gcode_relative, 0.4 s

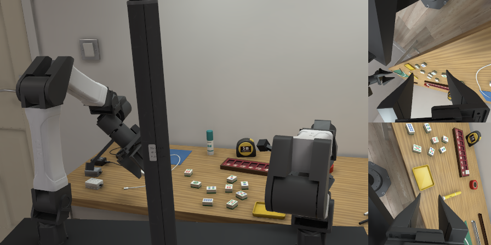R 259 -260 115, 58 15 -80, 73 -52 44, 41. L 329 142 114, 5 -66 -75, 68 57 -46, 75. Camera -769 -184 634, 94 16 -31, 15 -99 -6

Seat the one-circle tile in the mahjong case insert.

T1 G91 G1 X11.8 Y19.0 Z22.6 A-7.8 B-2.0 C16.9 S41.0
